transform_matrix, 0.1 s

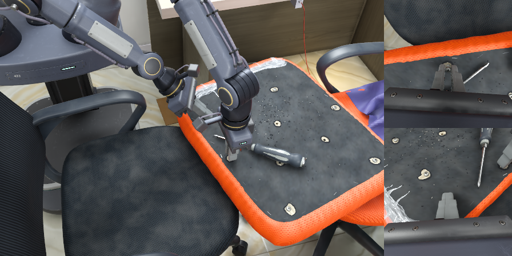R 390 410 655, 25 64 -73, 93 -37 0, 0. L 536 432 662, 1 0 -100, -100 -4 -1, 11. Camera 1095 192 1470, -63 16 -76, 24 97 0
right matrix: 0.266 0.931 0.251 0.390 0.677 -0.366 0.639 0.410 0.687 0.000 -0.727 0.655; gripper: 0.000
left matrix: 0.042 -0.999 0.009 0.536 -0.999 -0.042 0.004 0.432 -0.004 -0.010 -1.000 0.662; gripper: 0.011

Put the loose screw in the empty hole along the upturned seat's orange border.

right matrix: 0.268 0.931 0.250 0.390 0.679 -0.366 0.637 0.410 0.684 -0.001 -0.730 0.653
left matrix: -0.442 -0.897 -0.001 0.535 -0.897 0.442 0.000 0.430 0.000 0.001 -1.000 0.661; gripper: 0.007
